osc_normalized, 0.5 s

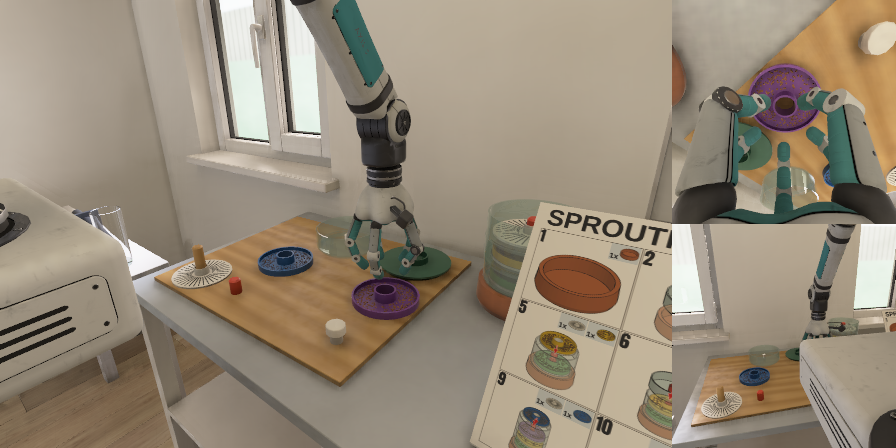R 623 12 93, 0 -1 -100, 0 100 -1, 61, tips 0 -38 146, 37 -12 147, 23 31 146, -23 31 146, -37 -12 146. Base. Camera 81 -386 434, 67 64 -36, 67 -74 -6

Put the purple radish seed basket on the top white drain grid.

[-0.006, 0.007, -0.088, 0.000, 0.000, 0.000, 0.23, 0.000, 0.000, 0.000, 0.000, 0.000, 0.000, 0.000, 0.000, 0.000, 0.000, 0.000, 0.000, 0.000, 0.000, 0.000, 0.000, 0.000, 0.000]
